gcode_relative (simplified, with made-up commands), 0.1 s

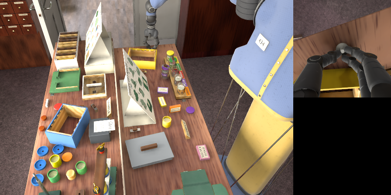R 166 -998 809, 0 4 -100, -80 60 2, 3, tips 0 -13 176, 15 15 178, -15 9 177. Base. Camera 863 522 1956, -28 -64 -72, -92 40 0

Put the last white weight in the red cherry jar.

G91 G1 X-0.2 Y0.0 Z6.0 A0.0 B0.0 C0.0 S0.0
